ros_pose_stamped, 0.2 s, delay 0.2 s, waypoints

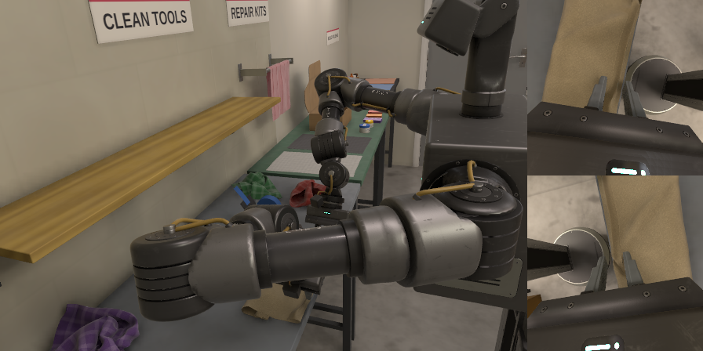R 362 -88 43, 4 48 -88, 100 1 5, 27. L 370 75 43, 9 -48 -87, -100 -2 -9, 28. Base. Camera 128 759 637, 38 -84 -38, -92 -38 -8
right_pose: {position: {x: 0.3615, y: -0.0884, z: 0.0428}, orientation: {x: -0.677, y: -0.693, z: -0.191, w: 0.158}}
right_gripper: {position: 0.0273}
left_pose: {position: {x: 0.3702, y: 0.0754, z: 0.0432}, orientation: {x: 0.683, y: -0.685, z: 0.208, w: 0.144}}
left_gripper: {position: 0.0278}
base: {forward: 0.0000, left: 0.0000, turn_left: 0.000}

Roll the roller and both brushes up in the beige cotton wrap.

right_pose: {position: {x: 0.3652, y: -0.0893, z: 0.0655}, orientation: {x: -0.680, y: -0.696, z: -0.179, w: 0.148}}
right_gripper: {position: 0.0373}
left_pose: {position: {x: 0.3700, y: 0.0801, z: 0.0671}, orientation: {x: 0.678, y: -0.693, z: 0.219, w: 0.108}}
left_gripper: {position: 0.0348}
base: {forward: 0.0000, left: 0.0000, turn_left: -0.001}
